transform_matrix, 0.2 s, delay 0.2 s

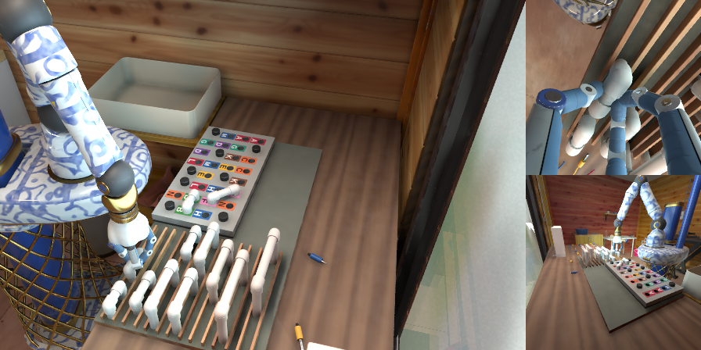R 248 -254 62, -1 0 -100, 97 -26 0, 12, tips 0 -20 147, 6 11 142, -4 9 141. Base. Camera 540 -947 920, 0 76 -65, 100 0 1
matrix: 0.260 0.966 -0.006 0.248 0.966 -0.260 -0.004 -0.254 -0.006 -0.005 -1.000 0.062; gripper: 0.012; thumb: 0.000 -0.020 0.147; index: 0.006 0.011 0.142; middle: -0.004 0.009 0.141
base: 0.000 0.000 0.000

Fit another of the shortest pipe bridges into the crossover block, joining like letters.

matrix: 0.205 0.979 0.000 0.260 0.979 -0.205 -0.005 -0.237 -0.005 0.001 -1.000 0.106; gripper: 0.016; thumb: 0.000 0.011 0.129; index: -0.017 -0.010 0.121; middle: 0.016 -0.009 0.122
